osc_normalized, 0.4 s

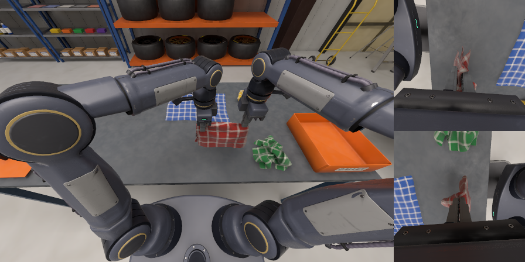R 383 -186 1077, 0 0 -100, -100 -2 0, 2. L 379 -23 1057, 0 0 -100, 100 2 0, 8. Base. Head 0 52. Camera 47 -1 1459, 61 0 -79, 0 -100 0

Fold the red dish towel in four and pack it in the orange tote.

[0.000, 0.011, 0.002, 0.000, 0.000, 0.000, 1.00, 0.000, 0.011, 0.000, 0.000, 0.000, 0.000, 0.90, 0.007, -0.217, 0.003, 0.000, 0.000]
